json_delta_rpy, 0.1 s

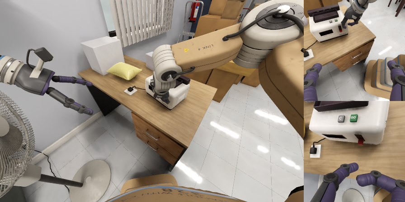R 506 -100 182, 53 -6 -85, -66 -65 -37, 0, tips 0 0 146, 0 12 108. L 378 171 343, 18 -68 -71, -96 -27 1, 126, tips 0 75 146, 0 -74 147. Camera 102 -8 575, 69 -9 -72, -13 -99 0

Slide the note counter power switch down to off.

{}
